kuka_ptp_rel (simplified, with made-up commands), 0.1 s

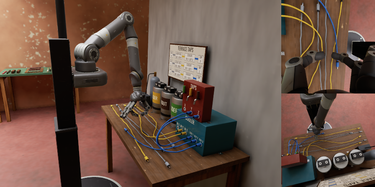R joints -29 53 -25 135 -88 -3 -76, 386 -69 155, -2 -31 -95, -100 4 0, 18, tips 0 -22 158, 30 123 158, 0 20 160, -30 125 157. Torso joints 959. Base. Camera -150 -1258 696, 40 87 -28, 91 -41 2

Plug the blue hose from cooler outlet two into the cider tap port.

PTP_REL {A1 1.63, A2 0.11, A3 0.60, A4 0.20, A5 0.95, A6 -2.55, A7 -1.54}
